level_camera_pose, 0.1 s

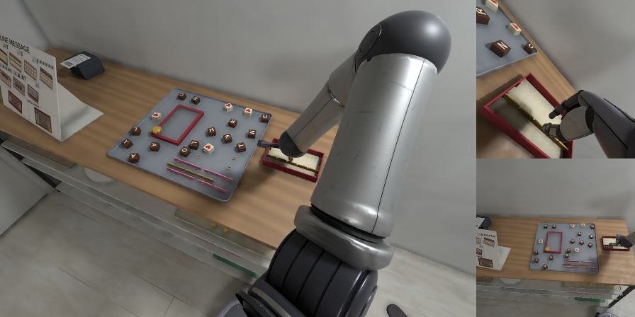R 179 572 463, 4 100 5, 51 -6 86, 5, tips 12 27 105, 13 51 106, 5 37 59, -8 33 53. Base. Head -46 52. Camera 1426, 0 78 62, 100 0 0
R545643366504600505551494586005t500500500i500500500m500500500r500500500 B500500500 E500500

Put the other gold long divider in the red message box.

R536640365504600504551494586005i500501500m500500501r500501502
